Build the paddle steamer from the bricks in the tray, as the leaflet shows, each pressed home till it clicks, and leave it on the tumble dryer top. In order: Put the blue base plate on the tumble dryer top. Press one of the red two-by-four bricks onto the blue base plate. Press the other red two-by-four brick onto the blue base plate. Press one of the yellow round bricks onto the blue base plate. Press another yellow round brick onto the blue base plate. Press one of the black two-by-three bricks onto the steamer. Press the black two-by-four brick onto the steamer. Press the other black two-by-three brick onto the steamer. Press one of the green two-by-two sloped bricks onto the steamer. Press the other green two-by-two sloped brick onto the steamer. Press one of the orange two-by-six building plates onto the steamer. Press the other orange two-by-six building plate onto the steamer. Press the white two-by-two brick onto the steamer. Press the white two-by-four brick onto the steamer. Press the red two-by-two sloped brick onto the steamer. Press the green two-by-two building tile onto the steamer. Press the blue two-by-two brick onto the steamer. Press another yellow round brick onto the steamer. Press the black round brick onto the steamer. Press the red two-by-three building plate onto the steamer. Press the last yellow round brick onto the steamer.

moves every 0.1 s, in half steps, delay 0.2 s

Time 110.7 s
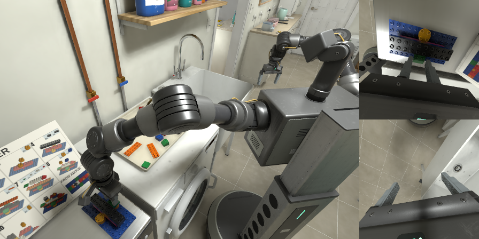C540 R652652533500600500401500486110e700571495 L442669337500600499418500557032e499568339

L562504617502516499500
L562512617502516499500
L563514619502518499500
L564512621500518500500
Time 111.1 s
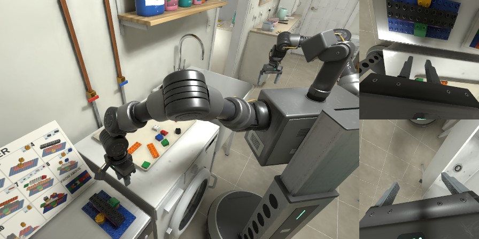C540 R652652533500600500401500486110e700571495 L452665356500600500423500564032e504560341

L564512623500518500500
L564512623502518499500
L564514621502518499500
L562514617501518497500
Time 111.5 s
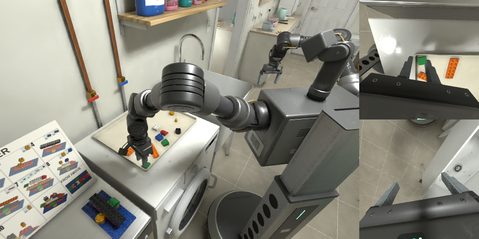C540 R652652533500600500401500486110e700571495 L466668381499600499432500574032e502558346

L561512615501516497500
L557512611502516499500
L551510594502514499500
L541510576502512499500
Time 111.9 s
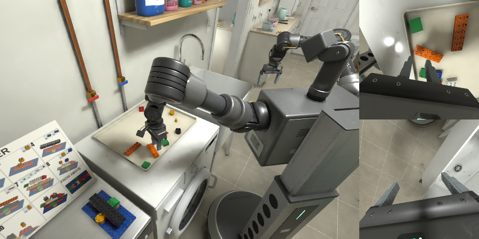C540 R652652533500600500401500486110e700571495 L479670406500600500442500581032e493559358

L527516552
L516522530500504500500
L508516514
L502508506
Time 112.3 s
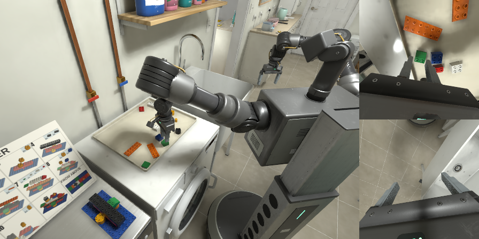C540 R652652533500600500401500486110e700571495 L487673420500600500448500585032e485564371

hold
hold
hold
hold
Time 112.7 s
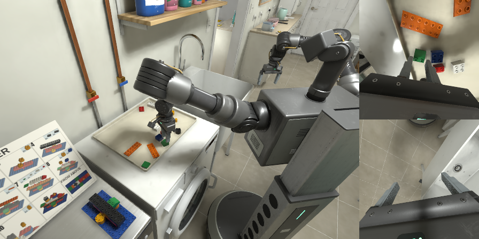C540 R652652533500600500401500486110e700571495 L487675421500600500448500586032e483566373

L497518499500500500503
L497536499
L497538499
L497528499
L500514500
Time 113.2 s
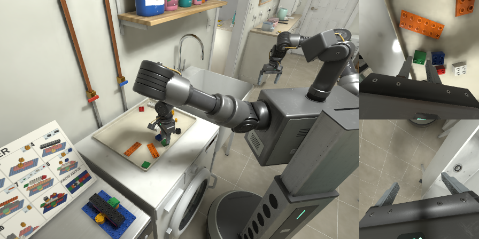C540 R652652533500600500401500486110e700571495 L487679421500600500448500586035e481569374

hold
hold
L500500500500500500465
hold
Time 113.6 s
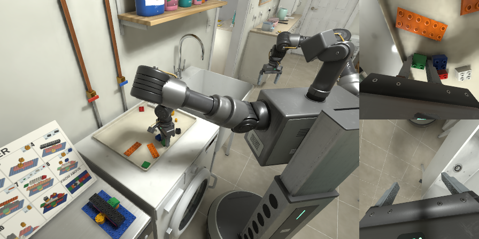C540 R652652533500600500401500486110e700571495 L487683421500600500448500586035e479572375

hold
hold
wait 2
L500464500
L496432491
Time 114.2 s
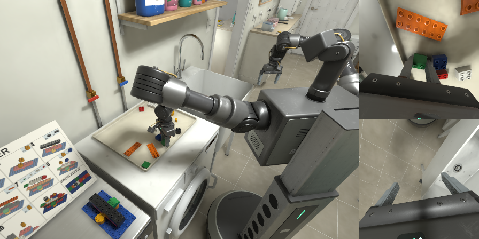C540 R652652533500600500401500486110e700571495 L487683421500600500448500586030e479572375

L477434453500496500500
L456458412500490500500
L440480388502484499500
L434490380500484500500
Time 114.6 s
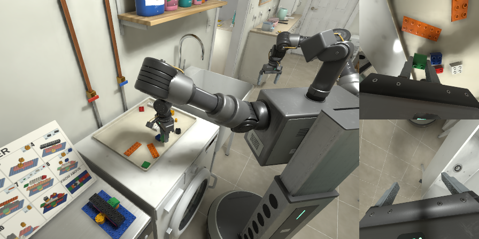C540 R652652533500600500401500486110e699571495 L485673417500600500448500585030e486564369

L434494378500484500500
L437492381498484501500
L437492381498484501500
L434494380498486501500
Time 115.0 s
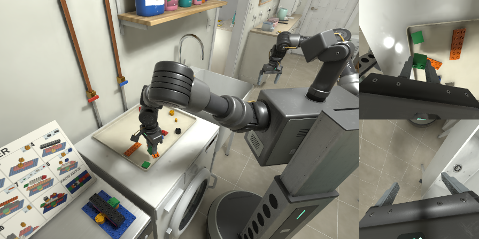C540 R652652533500600500401500486110e700571495 L471670393500600501438500579030e497559352

L434494378498486501500
L432494379498484501500
L434492380498484501500
L438494383498484501500
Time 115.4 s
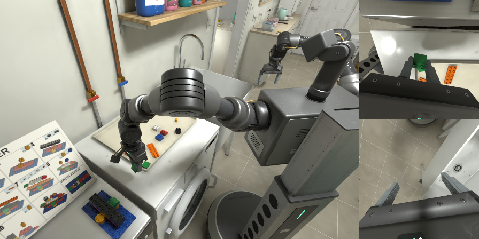C540 R652652533500600500401500486110e700571495 L458668368501600501430500572030e502560343

L437494385499484503500
L439496391501486502500
L446498403500488500500
L455500421498490501500
